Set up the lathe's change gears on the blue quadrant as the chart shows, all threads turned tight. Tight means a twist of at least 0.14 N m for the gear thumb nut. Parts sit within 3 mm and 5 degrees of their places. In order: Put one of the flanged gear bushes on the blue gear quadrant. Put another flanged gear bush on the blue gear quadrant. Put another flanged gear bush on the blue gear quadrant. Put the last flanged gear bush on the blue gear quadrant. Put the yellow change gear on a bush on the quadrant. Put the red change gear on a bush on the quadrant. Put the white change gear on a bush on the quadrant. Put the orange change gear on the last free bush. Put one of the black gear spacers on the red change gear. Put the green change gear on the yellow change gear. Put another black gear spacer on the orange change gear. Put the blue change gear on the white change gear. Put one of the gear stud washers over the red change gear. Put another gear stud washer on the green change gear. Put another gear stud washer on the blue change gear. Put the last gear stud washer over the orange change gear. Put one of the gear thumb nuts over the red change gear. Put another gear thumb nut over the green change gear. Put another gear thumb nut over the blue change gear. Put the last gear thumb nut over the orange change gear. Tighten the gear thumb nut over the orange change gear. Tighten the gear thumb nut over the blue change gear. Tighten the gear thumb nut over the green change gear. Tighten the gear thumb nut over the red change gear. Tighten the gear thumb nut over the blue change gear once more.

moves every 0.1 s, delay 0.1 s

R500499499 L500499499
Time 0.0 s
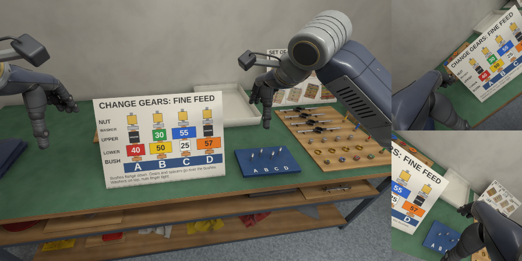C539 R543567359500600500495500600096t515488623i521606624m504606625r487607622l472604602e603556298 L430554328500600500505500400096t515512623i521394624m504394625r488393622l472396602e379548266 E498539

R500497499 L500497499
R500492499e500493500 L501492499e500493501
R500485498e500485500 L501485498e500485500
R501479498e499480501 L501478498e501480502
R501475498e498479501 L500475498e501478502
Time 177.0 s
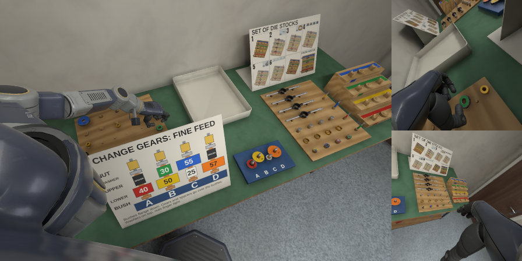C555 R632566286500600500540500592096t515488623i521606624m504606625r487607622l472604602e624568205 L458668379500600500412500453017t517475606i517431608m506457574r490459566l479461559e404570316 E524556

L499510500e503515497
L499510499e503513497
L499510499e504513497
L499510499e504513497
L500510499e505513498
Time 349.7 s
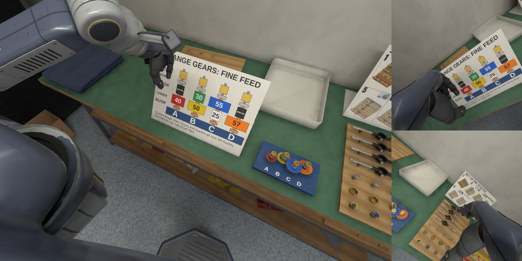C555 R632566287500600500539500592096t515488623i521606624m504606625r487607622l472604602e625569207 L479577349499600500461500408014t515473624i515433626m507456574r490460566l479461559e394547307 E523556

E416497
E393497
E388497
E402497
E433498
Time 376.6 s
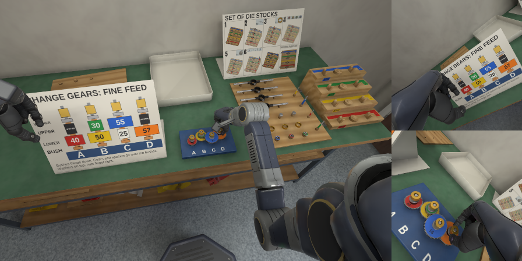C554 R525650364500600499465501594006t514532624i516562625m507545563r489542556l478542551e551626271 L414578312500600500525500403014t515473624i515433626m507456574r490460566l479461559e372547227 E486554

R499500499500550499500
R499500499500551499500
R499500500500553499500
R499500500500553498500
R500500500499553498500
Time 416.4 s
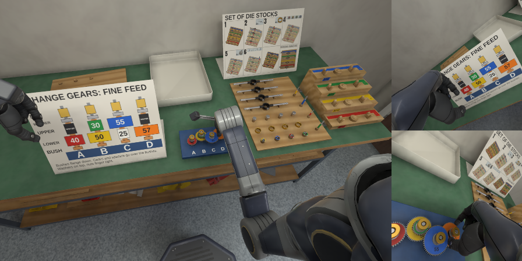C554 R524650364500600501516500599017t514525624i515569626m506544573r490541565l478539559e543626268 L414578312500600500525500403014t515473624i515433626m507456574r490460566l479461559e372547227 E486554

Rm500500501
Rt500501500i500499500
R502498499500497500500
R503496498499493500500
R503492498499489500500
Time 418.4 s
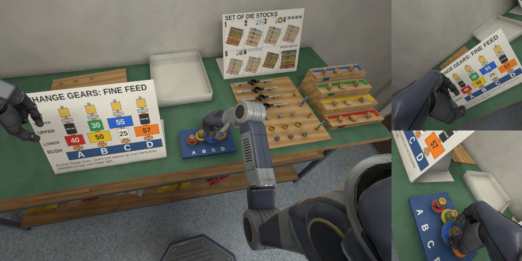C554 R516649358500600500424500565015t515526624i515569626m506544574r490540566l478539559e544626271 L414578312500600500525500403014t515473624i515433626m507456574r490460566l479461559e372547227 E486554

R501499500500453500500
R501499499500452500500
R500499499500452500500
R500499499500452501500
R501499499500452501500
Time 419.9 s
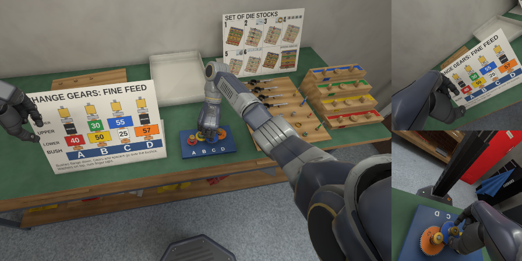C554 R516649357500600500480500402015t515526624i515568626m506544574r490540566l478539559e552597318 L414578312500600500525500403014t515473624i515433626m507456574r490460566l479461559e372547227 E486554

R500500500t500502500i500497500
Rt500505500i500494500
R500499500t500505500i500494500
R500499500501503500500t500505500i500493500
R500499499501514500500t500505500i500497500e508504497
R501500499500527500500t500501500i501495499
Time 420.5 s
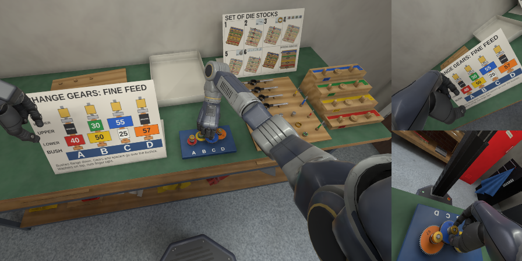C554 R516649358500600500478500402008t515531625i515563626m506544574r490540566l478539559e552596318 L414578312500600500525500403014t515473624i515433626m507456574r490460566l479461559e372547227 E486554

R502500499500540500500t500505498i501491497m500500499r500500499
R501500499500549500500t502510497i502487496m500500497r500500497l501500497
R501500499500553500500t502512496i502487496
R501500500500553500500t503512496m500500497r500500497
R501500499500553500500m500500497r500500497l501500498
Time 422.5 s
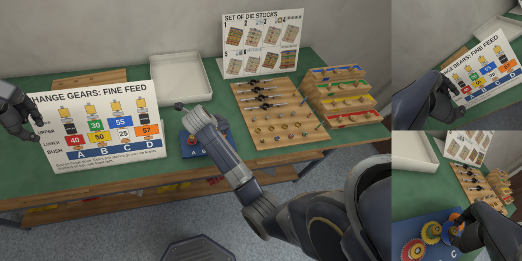C554 R517649358499600500572501569007t513531624i516560625m507545563r490543556l478541551e544624281 L414578312499600500525500403014t515473624i515433626m507456574r490460566l479461559e372547228 E486554

R498499501499543499500e469483528
R499499501500529499500e465487511
R499499501500522500500t507512497e461488500
R499499500499521500500e461486500
R499499500499521500500e464483504
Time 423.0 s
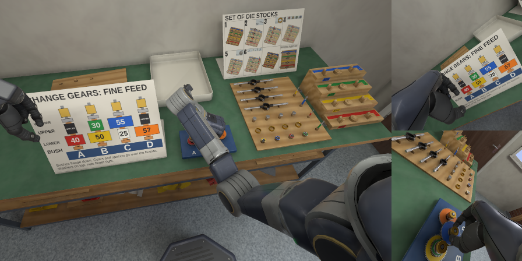C554 R517649358500600501600500505007t513531624i516560625m507545563r490543556l478541551e527616290 L414578312500600500525500403014t515473624i515433626m507456574r490460566l479461559e372547227 E486554

R499499501500525500500e464478508
R499499501500528499500e465472512
R498499500500520499500t506513496i501490497
R498499500500508500500
hold
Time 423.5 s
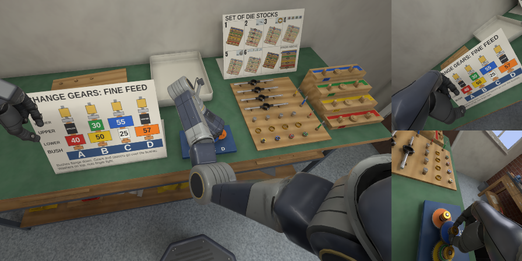C554 R517649358500600500592500462007t515531624i515561626m507545563r490543556l478541551e511606293 L414578312500600500525500403014t515473624i515433626m507456574r490460566l479461559e373547228 E486554

hold
R501500499500500500500
hold
hold
hold
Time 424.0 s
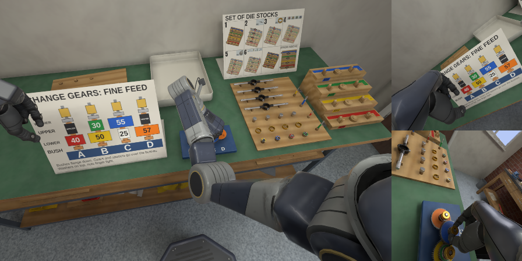C554 R517650358500600501591500459007t516531624i515561626m507545563r490543556l478541551e511606293 L414578312500600500525500403014t515473624i515433626m507456574r490460566l479461559e373547227 E486554

Rt503511497
Rt502505499i501495499
Rt501500500i500501500
Rt500499500i500502500
Rt500498500i499503500
R500499499t500497500i499504500
Rt501497500i500504500
Rt500498500i500504500m500500502r500499501l500499501
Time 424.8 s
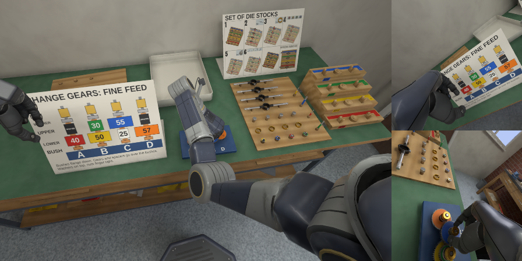C554 R517650358500600501592500460012t516528624i515564626m507545563r490543556l478541551e511606293 L414578312500600500525500403014t515473624i515433626m507456574r490460566l479461559e372547227 E486554

Ri500502500r500497503l500499504
Rt499500500m500498507r500498506l500499503
Rm500499504r500499504l501499506
R501500500499491500500m500499506r500500503l501499504
R500499501499478500500m499500505r500500502l501499504
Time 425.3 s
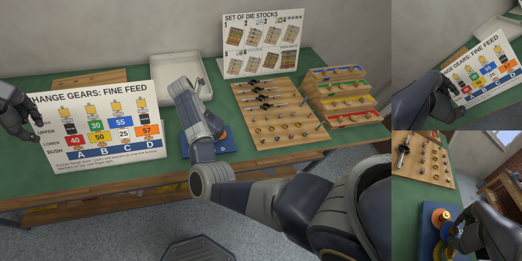C554 R517649358500600501592500460015t516526625i515568626m507544568r490540561l478540556e511606293 L414578312500600500525500403014t515473624i515433626m507456574r490460566l479461559e372547227 E486554

R500499500500464501500m499500505r500500502
R501500499500454501500r500500502
R501500499500449500500r500500502
R501499500501447500500r500500502
R501500500500447500500
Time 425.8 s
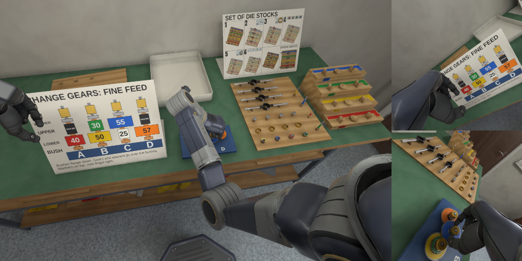C554 R516649358500600500596500528014t516526624i515568626m506543574r490540564l479539560e520618280 L414578312500600500525500403014t515473624i515433626m507456574r490460566l479461559e373547227 E486554

R501500499500447500500
R502500499500447501500
R501500499500447501500
R501500500500448501500
R502500500500449501500
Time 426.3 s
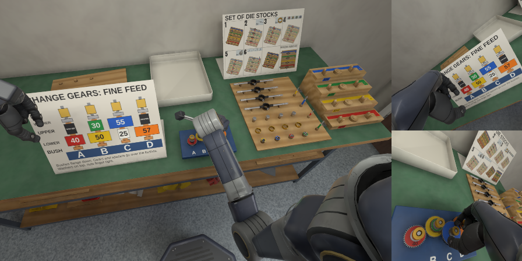C554 R516649358500600499527501596014t516526624i515568626m506543574r490540566l479539560e539626266 L414578312500600500525500403014t515473624i515433626m507456574r490460566l479461559e372547227 E486554

R502500500500449501500e511501503
R501500500500449501500
R502500500500449501500
R501499500500448501500e498494533
R501499500500447501500
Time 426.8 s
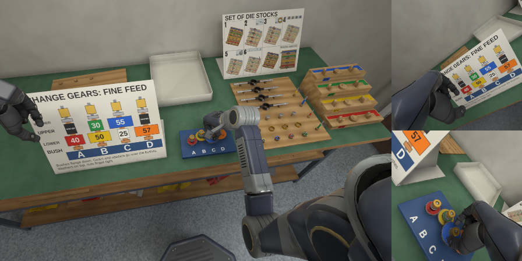C554 R516650358501600500437501577014t516526624i515568626m506543574r490540566l479539560e543626269 L414578312500600500525500403014t515473624i515433626m507456574r490460566l479461559e372547227 E486554

R502499500499447501500
R501500498499446501500
R500500498499446501500i500501500
R500499499500447500500
R501499499500447500500
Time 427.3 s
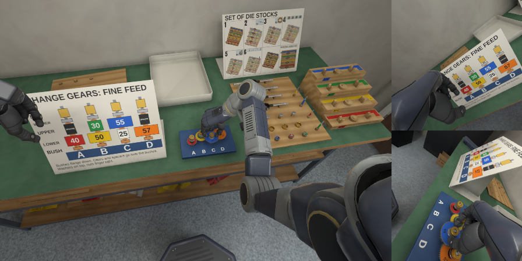C554 R515650358500600500401500488014t516526624i515567626m506543574r490540566l479539560e543619292 L414578312500600500525500403014t515473624i515433626m507456574r490460566l479461559e372547227 E486554

R502499499500451500500
R501498500500459501500e511476531
R501498500500466501500e520476527
R502500499500468500500e518474525
R502500499500468500500e511473524
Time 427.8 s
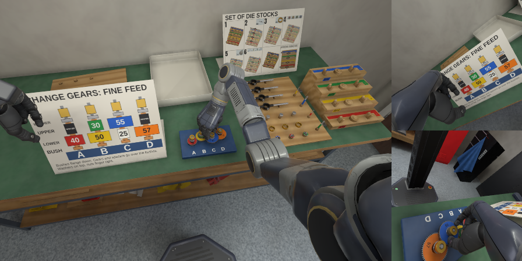C554 R516649358500600500443500418014t516526625i515567626m506544574r490540566l479539560e548606311 L414578312500600500525500403014t515473624i515433626m507456574r490460566l479461559e372547227 E486554

R502500499500471500500e505475521
R502499499500483500500
hold
hold
hold
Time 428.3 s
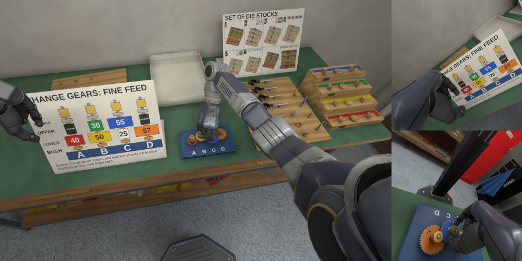C554 R516649358500600500480500402014t516526625i515567626m506544574r490540566l479539560e551597318 L414578312500600500525500403014t515473624i515433626m507456574r490460566l479461559e372547227 E486554

hold
Rt499505500i500495500
hold
Rt500505500i501494500
Rt500505500i500494500
Rt500501499i500497499
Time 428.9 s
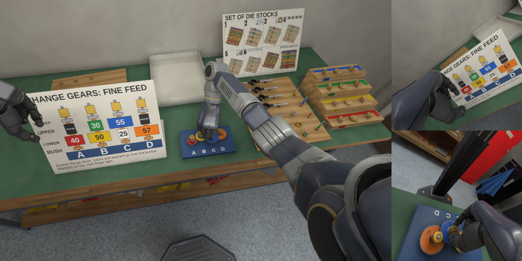C554 R516649358500600500480500402008t515531625i516563626m506544574r490540566l479539560e551597318 L414578312500600500525500403014t515473624i515433626m507456574r490460566l479461559e372547227 E486554

Rt501505498i501493498m500500499r500500499l500500499
Rt501510497i502490496m500500497r500500497l500500497
Rt501512497i502488496l501500497
R501499500500503500500m500500497r500500497
R501499499500515500500m500500497r500500497l501501497
R501499499500529500500m500500497
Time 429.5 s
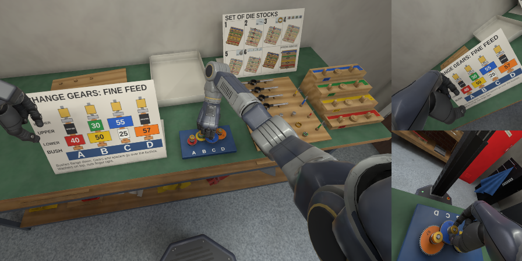C554 R516649358500600500475500403006t515532624i516562625m506544571r490540562l479539556e552597318 L414578312500600500525500403014t515473624i515433626m507456574r490460566l479461559e372547227 E486554

R501499499500541500500m500500497r500500497l500500498
R501500499501549500500t502511497m500500497r500501497l500500498e519528470
R501500499501553500500
R501499499500553500500m500500497r500501498l500501498
R500500499500553500500
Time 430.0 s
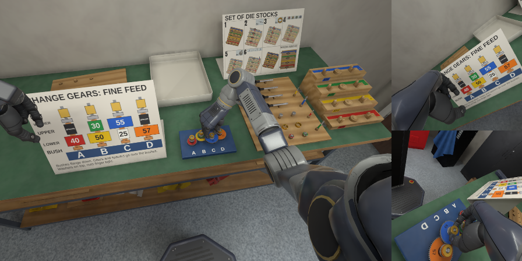C554 R516650358500600500411501455006t514532624i516561625m506544566r491541558l479540553e559610305 L414578312500600500525500403014t515473624i515433626m507456574r490460566l479461559e372547227 E486554

R500500499500553500500m500500497r499501499l500501499
R500500499500553500500
R500500499500553500500
R500500498500553500500t503511497i501490497m500501500r500501499l500501499
R499500498500552500500
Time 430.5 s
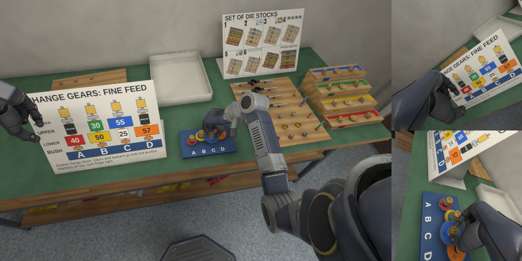C554 R516650358500600500414500551006t514532624i516561625m506544563r490542557l478541551e556624280 L414578312500600500525500403014t515473624i515433626m507456574r490460566l479461559e372547227 E486554

R499500499500551499500
R499500499500551499500
R499500499500550499500
R499501499500550499500e490500504
R499501499500551499500
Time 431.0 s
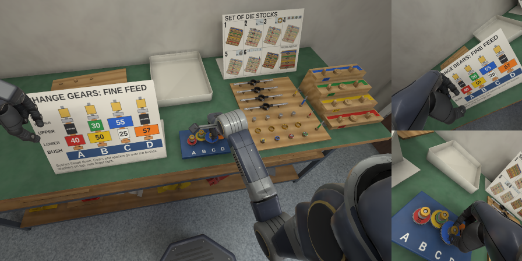C554 R516650358499600499493501600007t514532624i515561625m506545563r490542556l478542551e551627267 L414578312500600500525500403014t515473624i515433626m507456574r490460566l479461559e372547227 E486554

R498500499500552498500
R499500500500553498500
R499500500500553499500
R499500500500554499500
R499500500499552499500
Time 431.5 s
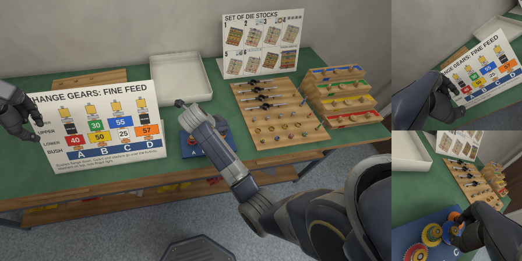C554 R516650358499600501580501560007t514531624i515561625m506545563r490542556l478542551e543624280 L414578312500600500525500403014t515473624i515433626m507456574r490460566l479461559e372547228 E486554

R499499500499542499500
R500499500499530499500t505512497r500501500e466486512
R500499500499523500500e459488501
R499499499499522500500e460485500
R499499499499524499500e462481505
